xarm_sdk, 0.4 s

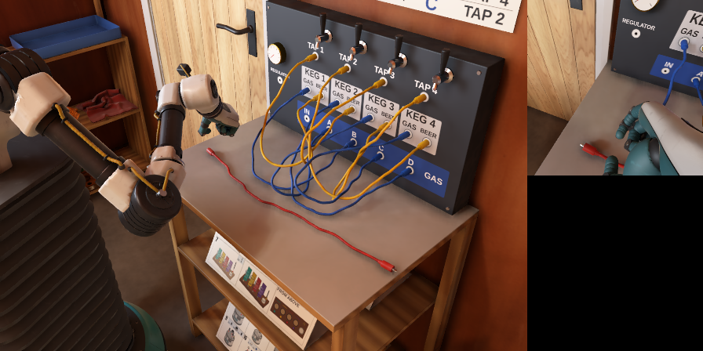R 443 -320 93, 6 44 -90, 90 -41 -14, 14, tips 17 27 106, 17 68 108, 6 43 74, -10 40 66, -22 39 59. Base. Camera -493 -979 754, 71 39 -58, 45 -89 -4
arm.set_servo_cartesian([443.0, -319.8, 93.0, -171.4, -24.9, 62.0])
arm.set_gripper_position(121)
arm.move_thumb(17.4, 26.8, 106.4)
arm.move_index(17.2, 67.5, 108.0)
arm.move_middle(6.2, 43.4, 73.8)
arm.move_ring(-9.8, 40.2, 65.8)
arm.move_little(-21.6, 38.7, 59.4)
base.move(0.0, 0.0, 0.0)

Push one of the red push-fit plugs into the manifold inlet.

arm.set_servo_cartesian([449.8, -314.1, 91.7, -171.2, -24.5, 62.0])
arm.set_gripper_position(126)
arm.move_thumb(17.4, 26.7, 106.4)
arm.move_index(16.6, 67.9, 107.4)
arm.move_middle(6.2, 43.7, 73.1)
arm.move_ring(-9.8, 40.1, 65.5)
arm.move_little(-21.4, 38.7, 59.4)
base.move(21.0, 20.1, -2.1)
